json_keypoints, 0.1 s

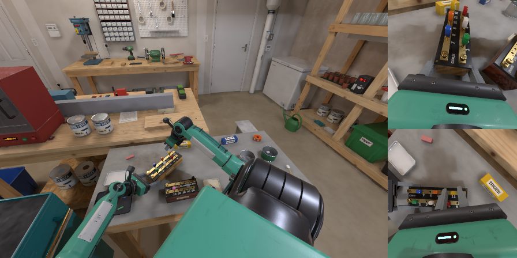R 575 -504 130, 50 7 -86, 16 -99 1, 25. L 560 -347 27, -3 -86 -50, -100 4 -1, 75. Camera 105 -76 726, 45 -65 -61, -82 -57 0
{"right": {"points": [514.4, -512.8, 233.7, 571.3, -481.8, 130.2, 578.3, -526.1, 130.5]}, "left": {"points": [564.5, -242.9, 87.4, 513.0, -344.6, 26.8, 607.8, -348.8, 27.6]}}

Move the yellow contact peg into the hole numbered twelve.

{"right": {"points": [514.1, -500.8, 229.3, 574.7, -478.5, 125.8, 575.1, -523.4, 126.1]}, "left": {"points": [564.4, -242.7, 88.0, 523.2, -344.6, 27.0, 597.9, -348.1, 28.2]}}
